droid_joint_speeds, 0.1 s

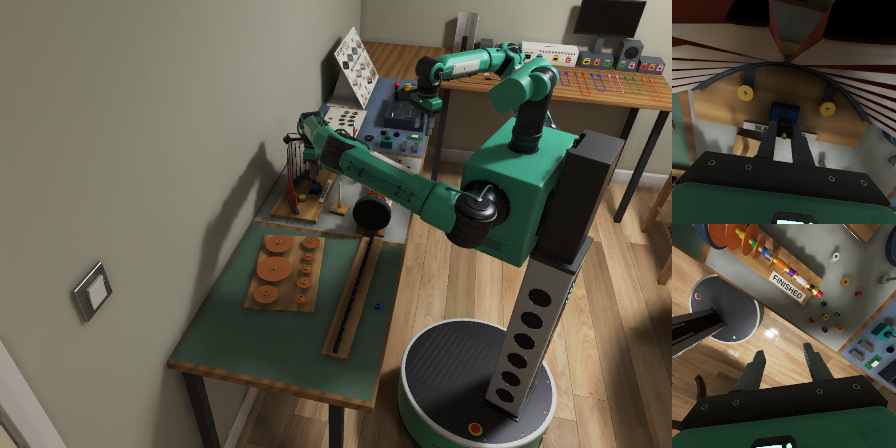R joints 115 50 -93 122 -68 96 5, 450 -203 280, 0 -1 -100, 92 -39 0, 56. L joints 99 3 -118 50 117 -77 65, 746 28 94, -3 0 -100, 40 -92 -1, 21. Torso joints 574. Base. Camera -252 1263 1116, 46 -63 -62, -81 -59 1

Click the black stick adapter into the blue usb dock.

[0.00, 0.00, 0.00, -0.01, 0.00, 0.00, -0.01, 0.49, -0.06, -0.02, 0.00, -0.03, -0.03, 0.03, 0.00, 1.00, -0.001, 0.000, 0.000, 0.00]
